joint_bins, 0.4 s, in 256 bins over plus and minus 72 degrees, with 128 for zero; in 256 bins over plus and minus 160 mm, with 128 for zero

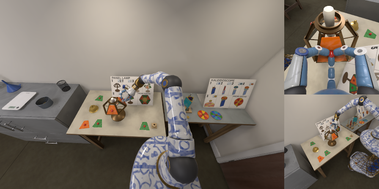R joints 0 60 29 74 30 65 5, 508 339 192, -39 70 -60, 89 13 -43, 13, tips 0 -15 131, 12 7 132, -13 7 132. Torso joints 591. Base. Camera 18 153 833, 66 2 -75, 3 -100 0

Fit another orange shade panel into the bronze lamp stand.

128 128 128 129 128 127 128 0 128 128 128 128 128 128 128 128 128 128 128 128 128
